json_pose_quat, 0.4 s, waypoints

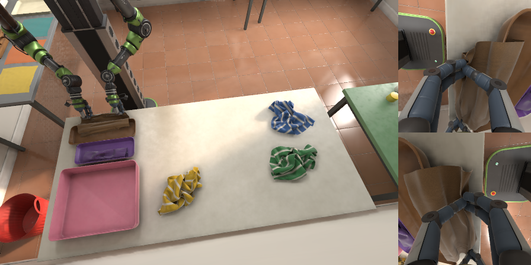R 316 -98 26, 20 0 -98, -98 0 -20, 0, tips 0 -5 142, 12 6 144, -12 6 144. L 315 104 26, 20 0 -98, 98 0 20, 0, tips 0 5 142, 12 -5 145, -12 -6 145. Base. Camera 1034 533 1057, -44 5 -90, 14 99 -1
{"right": {"position": [0.316, -0.098, 0.026], "rotation": [0.069, -0.705, 0.703, -0.071], "gripper": 0.000, "thumb": [0.000, -0.005, 0.142], "index": [0.012, 0.006, 0.144], "middle": [-0.012, 0.006, 0.144]}, "left": {"position": [0.315, 0.104, 0.026], "rotation": [0.071, 0.703, 0.704, 0.071], "gripper": 0.000, "thumb": [0.000, 0.005, 0.142], "index": [0.012, -0.005, 0.145], "middle": [-0.012, -0.006, 0.145]}, "base": [0.000, 0.000, 0.000]}

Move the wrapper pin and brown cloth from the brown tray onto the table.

{"right": {"rotation": [0.073, -0.704, 0.703, -0.072], "gripper": 0.012, "thumb": [0.000, -0.016, 0.145], "index": [0.012, 0.015, 0.146], "middle": [-0.012, 0.015, 0.146]}, "left": {"position": [0.316, 0.104, 0.026], "rotation": [0.075, 0.703, 0.704, 0.074], "gripper": 0.010, "thumb": [0.000, 0.015, 0.146], "index": [0.012, -0.014, 0.146], "middle": [-0.012, -0.014, 0.146]}, "base": [0.000, 0.001, 0.000]}
